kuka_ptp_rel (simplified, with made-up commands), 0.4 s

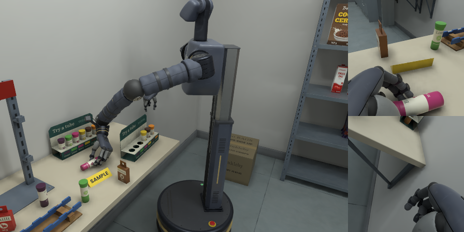R joints -39 53 7 127 52 -45 -12, 321 -300 843, 0 0 -100, 83 57 0, 34, tips 15 13 124, 15 80 125, 7 43 75, -10 40 66, -21 39 59. L joints 75 17 -128 59 -111 91 25, 573 328 820, 43 45 -78, 72 -69 0, 26, tips 15 -25 125, 24 -66 125, 6 -64 126, -10 -40 66, -21 -39 60. Torso joints 764. Base. Camera 285 1366 1502, -7 -92 -39, -100 7 4

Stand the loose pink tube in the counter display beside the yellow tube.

L: GRIP(9.0)
L: SET_thumb({thumb_x 1.0, thumb_y -10.4, thumb_z -2.6})
L: SET_index({index_x -0.3, index_y 2.3, index_z -1.1})
L: SET_middle({middle_x 0.1, middle_y 2.5, middle_z -2.0})
L: SET_ring({ring_x 0.0, ring_y -0.6, ring_z -2.4})
L: SET_little({little_x -0.3, little_y 0.0, little_z -1.7})
